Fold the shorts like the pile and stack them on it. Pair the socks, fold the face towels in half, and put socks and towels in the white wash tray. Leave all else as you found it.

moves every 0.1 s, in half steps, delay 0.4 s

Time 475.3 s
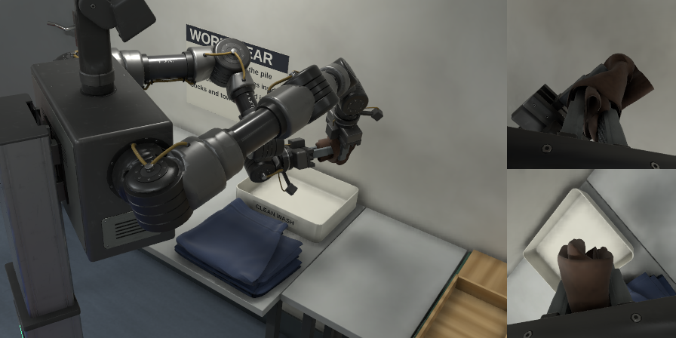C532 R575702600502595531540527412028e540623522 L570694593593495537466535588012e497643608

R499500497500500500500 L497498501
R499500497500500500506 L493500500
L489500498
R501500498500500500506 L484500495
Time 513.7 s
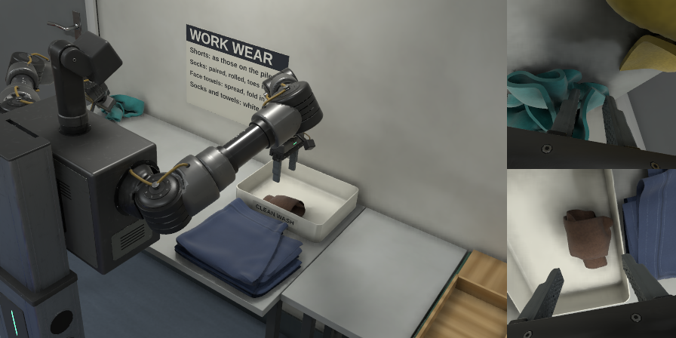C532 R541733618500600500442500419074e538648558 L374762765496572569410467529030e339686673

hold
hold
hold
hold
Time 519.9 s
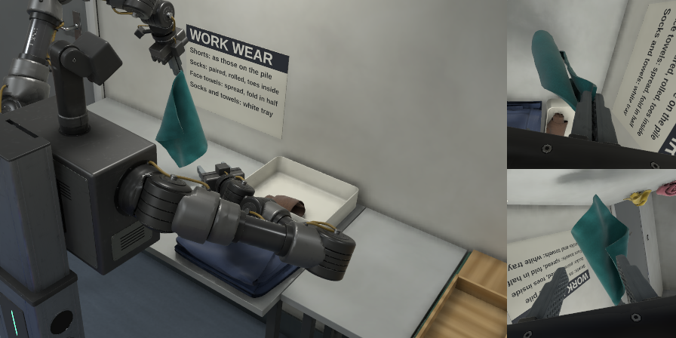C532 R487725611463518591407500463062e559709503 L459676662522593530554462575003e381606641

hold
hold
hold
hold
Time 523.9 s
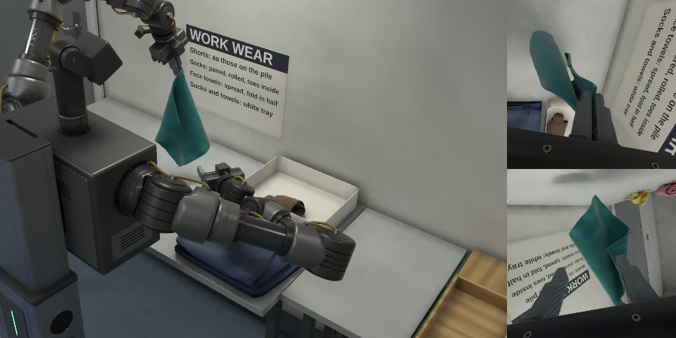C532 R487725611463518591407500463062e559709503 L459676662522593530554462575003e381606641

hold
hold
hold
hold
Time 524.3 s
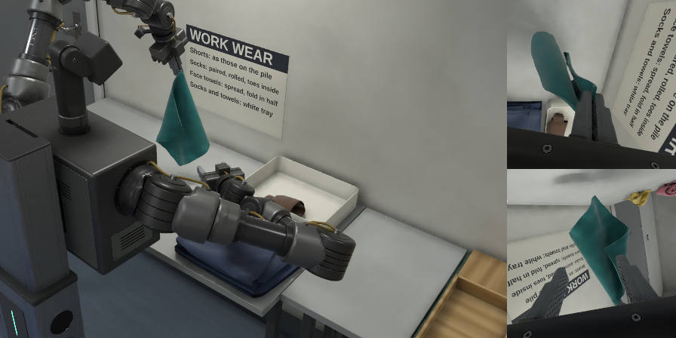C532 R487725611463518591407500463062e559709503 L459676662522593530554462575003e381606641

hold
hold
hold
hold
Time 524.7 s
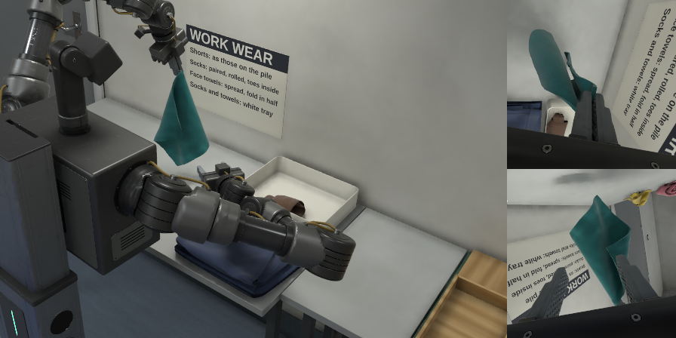C532 R487725611463518591407500463062e559709503 L459676662522593530554462575003e381606641

hold
hold
hold
hold
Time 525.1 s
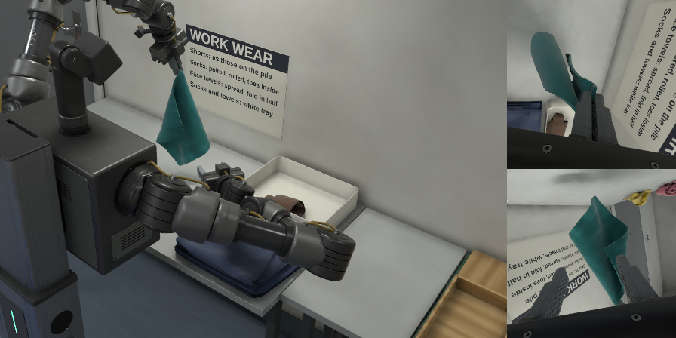C532 R487725611463518591407500463062e559709503 L459676662522593530554462575003e381606641

hold
hold
hold
hold
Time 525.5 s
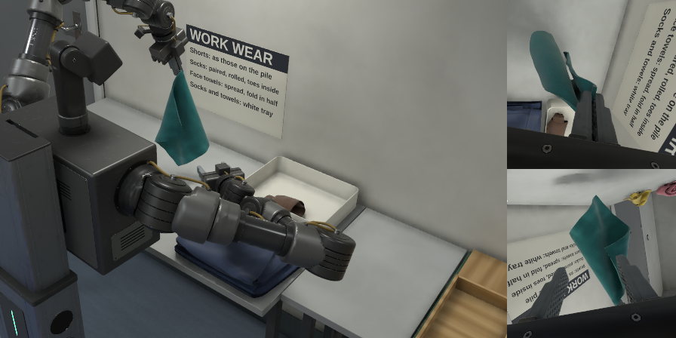C532 R487725611463518591407500463062e559709503 L459676662522593530554462575003e381606641

hold
hold
hold
hold
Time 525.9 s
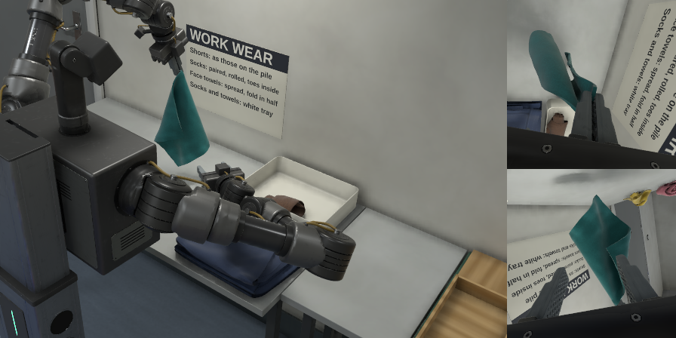C532 R487725611463518591407500463062e559709503 L459676662522593530554462575003e381606641

hold
hold
hold
hold
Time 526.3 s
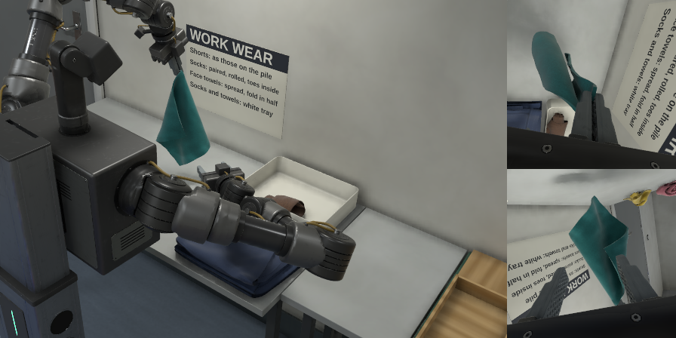C532 R487725611463518591407500463062e559709503 L459676662522593530554462575003e381606641

hold
hold
hold
R490496520503486502497
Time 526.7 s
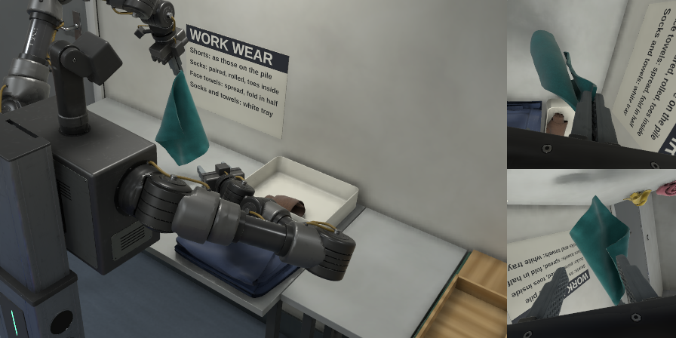C532 R487725611463518591407500463062e559709503 L459676662522593530554462575003e381606641

R480494540505474503496
R476494551504466505500e503478556
R476494551504466505500e501480559
R477494549506464506500
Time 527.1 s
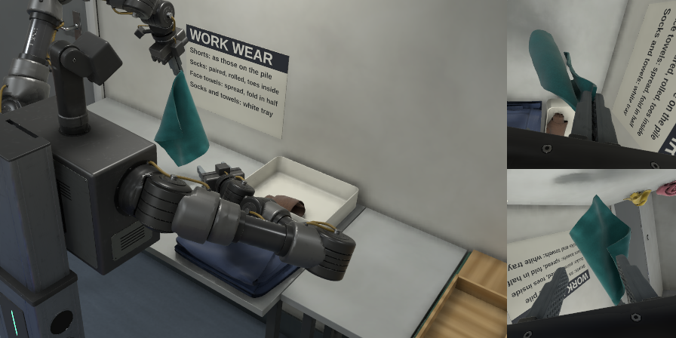C532 R486724613458516589409500458061e559709504 L459676662522593530554462575003e381606641

R478494547506466506497
R478492547504466505500
R478492547504466505500
R478492547504466505500
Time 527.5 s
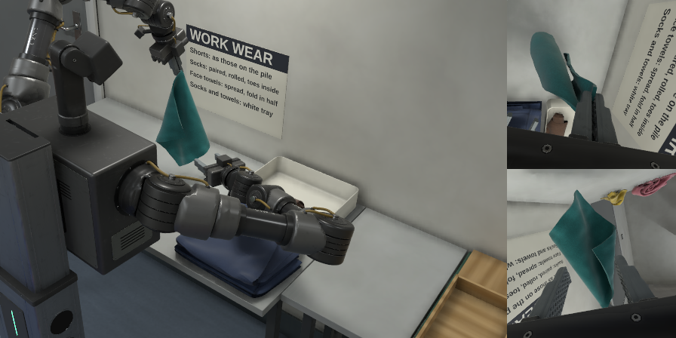C532 R481723623438511577422498437054e559706515 L459676662522593530554462575003e381606641

R478494547506468506497
R479492546506468506500
R479492546506466506500
R479492546505466503500
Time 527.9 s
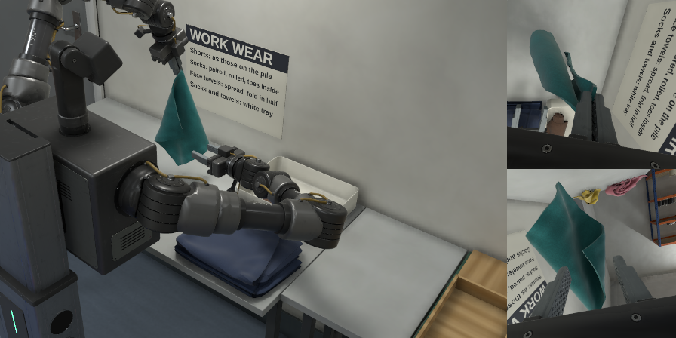C532 R477722631423507563437498423055e556705529 L459676662522593530554462575003e381606641

R480494544505468503500
R488496528503480502500
hold
R500500500
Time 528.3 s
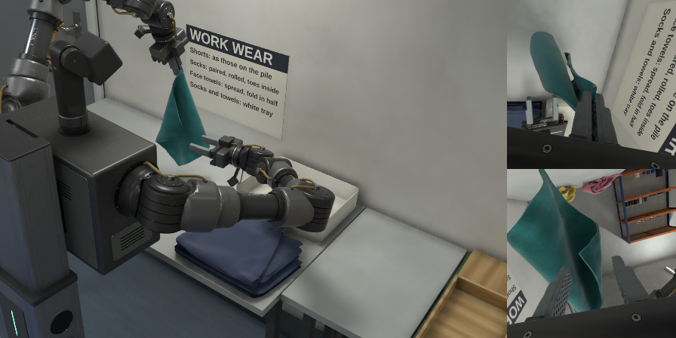C532 R472720641409502541459499409052e549705545 L459676662522593530554462575003e381606641

hold
hold
hold
hold
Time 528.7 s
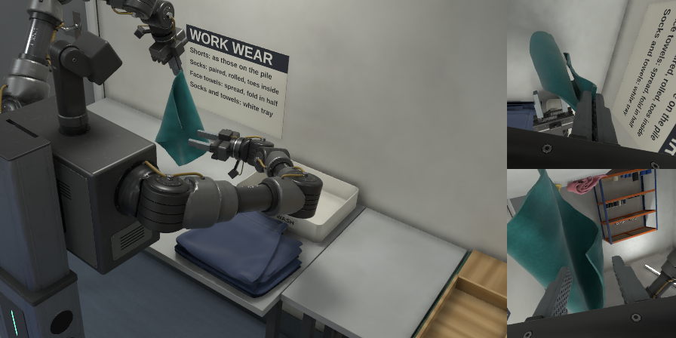C532 R471720644407500536464500407052e546704552 L459676662522593530554462575003e381606641

R497500501
hold
hold
hold
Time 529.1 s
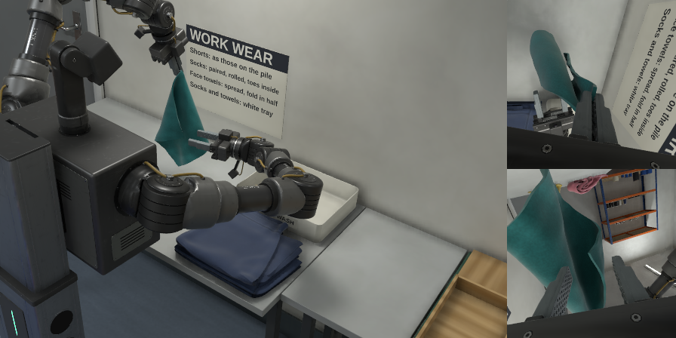C532 R471720644407500536464500407052e546704552 L459676662522593530554462575003e381606641

hold
hold
hold
hold
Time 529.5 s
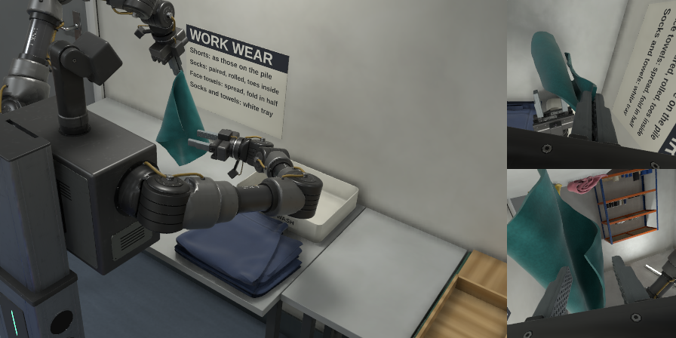C532 R471720644407500536464500407052e545704552 L459676662522593530554462575003e381606641

hold
hold
hold
R474500508500500500495
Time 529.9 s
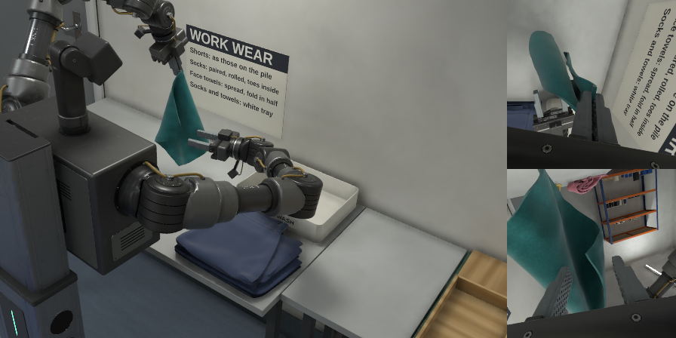C532 R471720644407500536464500407052e545704552 L459676662522593530554462575003e381606641

R447500517500500500491
R427500523e471504539
R433500522e472502537
R456498515
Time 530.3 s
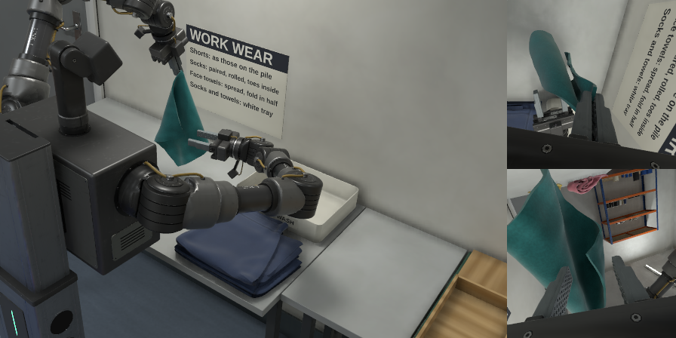C532 R468720645407500536464500407052e545704552 L459676662522593530554462575003e381606641

hold
R500500500
R501500498500500500460
R498500499500500500460
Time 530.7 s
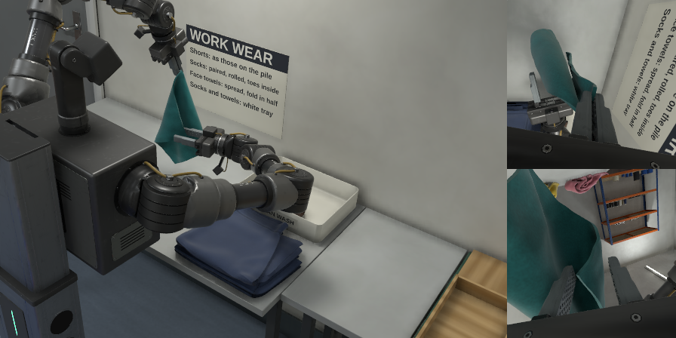C532 R457720649407500536464500407043e540705559 L458676662522593530554462575003e381606641

R498500499500500500460
R500500500500500500466
hold
hold
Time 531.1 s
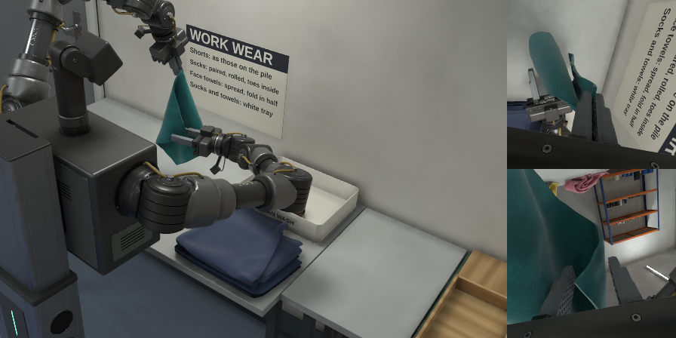C532 R457720649407500536464500407027e540705559 L459676662522593530554462575003e381606641

hold
hold
hold
hold
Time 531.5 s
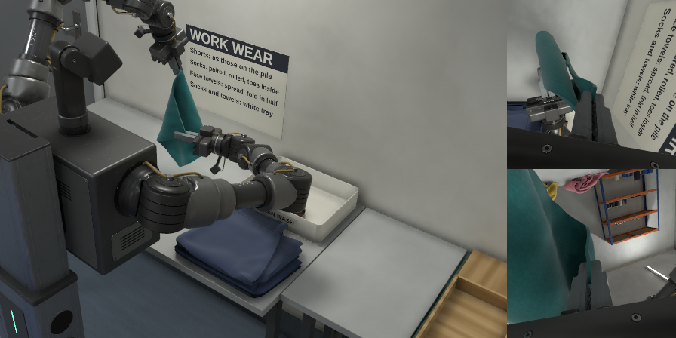C532 R457720649407500536464500407003e540705559 L459676662522593530554462575003e381606641

hold
hold
hold
R522494488496504488500 L504500498
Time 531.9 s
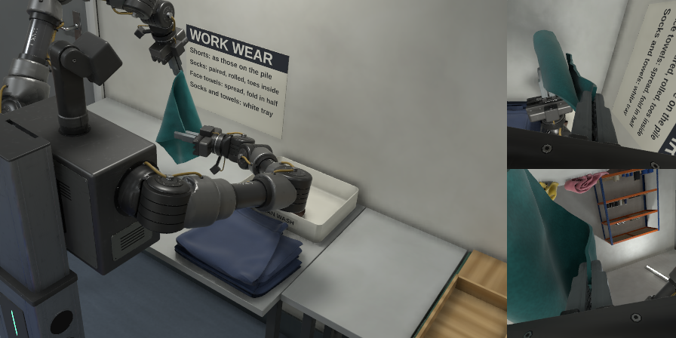C532 R457720649407500536464500407003e540705559 L459676662522593530554462575003e381606641

R544488475493508477500 L509500496498502499500
R559480468491510469500 L512502496497502498500
R557480469490510466500 L513502494495502497500
R555478472490512466500 L511504497496502495500
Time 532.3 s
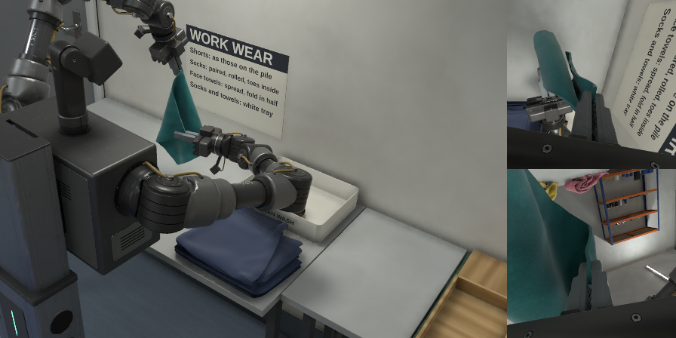C532 R459719648407505538462500407003e541704558 L459676662522593530554463575003e381606641

R553480474490512466500 L511504497498504496500
R552480476489510468500e522412469 L511504497498504496500
R554476477489510468500e515408472 L512504496497502498500
R550476479489510468500 L512506496495502497500
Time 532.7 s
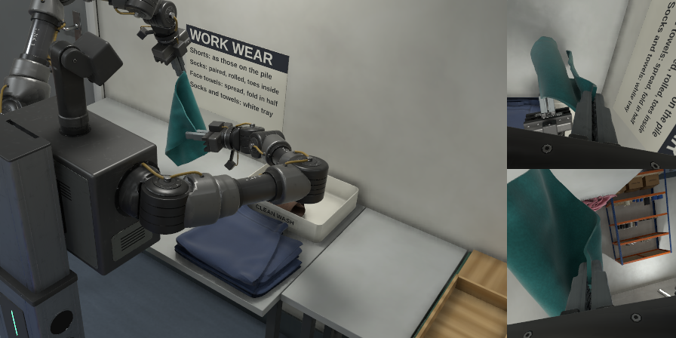C532 R469716642413525543457503410003e550688550 L461676661525593527554463576003e382607642

R549474481490512466500 L512508496
R547474482490512466500 L509510496498502496500
R547472482490512466500 L509510496498502496500
R545472483489510468500 L512510496496502495500
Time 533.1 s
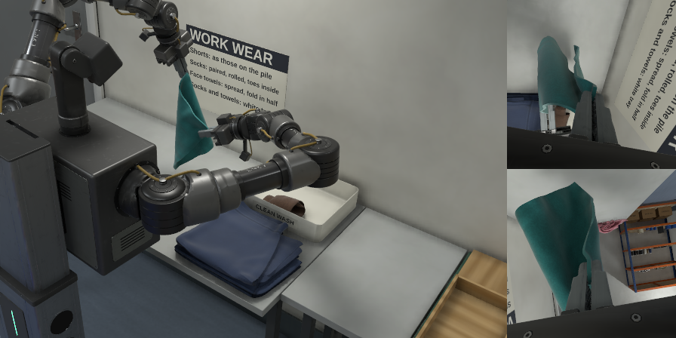C532 R481711637426548546451508413003e553672544 L464678660527593524555464576003e382608644

R543472487489510468500 L512512496495502497500
R542472488490510466500 L511514497495502497500
R542472488490512466500 L511514497497502498500
R540472489490512466500e467424501 L511514497498502496500
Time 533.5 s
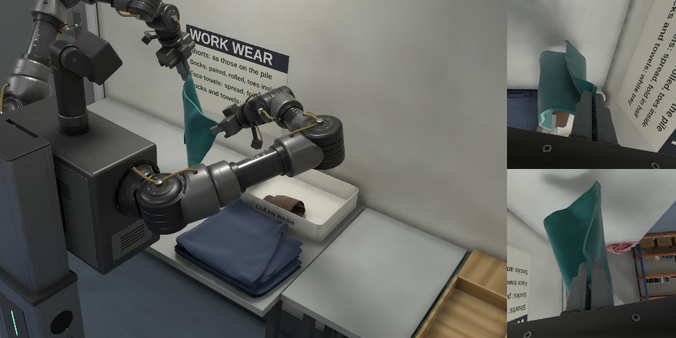C532 R490706634442566548447514416003e552657540 L466680660530593522554464576003e383610646

R537470493489512468500e460424504 L512514496498504496500
R534470495490512466500 L510516495496504495500
R533470497490512466500 L509518496495502497500
R532470498490510466500 L511520497495502497500
